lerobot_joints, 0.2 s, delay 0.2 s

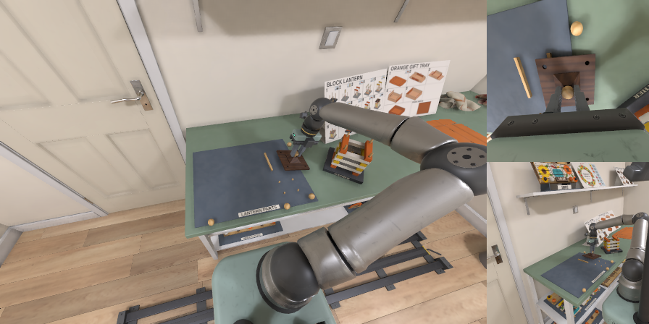R joints 85 54 83 106 -47 73 14, 456 -215 56, 1 16 -99, -5 -99 -16, 23. Torso joints 379. Base. Camera 9 133 588, 64 -15 -75, -22 -98 0
{"j1.pos": 85.1, "j2.pos": 54.2, "j3.pos": 83.0, "j4.pos": 105.9, "j5.pos": -46.9, "j6.pos": 72.7, "j7.pos": 14.0, "grip.pos": 21, "t1.pos": 379.2, "forward.pos": 0.0, "left.pos": 0.0, "turn_left.pos": 0.0}

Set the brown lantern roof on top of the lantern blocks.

{"j1.pos": 87.4, "j2.pos": 50.3, "j3.pos": 87.3, "j4.pos": 100.4, "j5.pos": -42.1, "j6.pos": 79.7, "j7.pos": 13.2, "grip.pos": 0, "t1.pos": 379.4, "forward.pos": 0.0, "left.pos": 0.1, "turn_left.pos": 0.0}
